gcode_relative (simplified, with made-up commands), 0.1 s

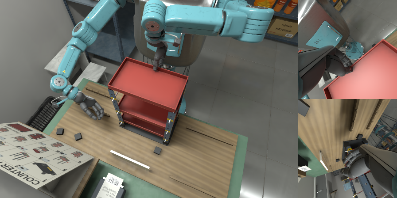R 604 -145 1024, 49 86 -15, -64 24 -73, 16, tips 15 31 124, 24 62 125, 7 62 125. L 392 60 1238, 44 -2 -90, 90 1 44, 0, tips 15 -39 124, 23 -53 124, 6 -55 125. Base. Camera 834 218 1785, -46 -20 -86, -39 92 -1

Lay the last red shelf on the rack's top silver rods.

T1 G91 G1 X0.0 Y0.0 Z0.0 A0.0 B0.0 C0.0 S16.5
T2 G91 G1 X0.1 Y0.1 Z-2.8
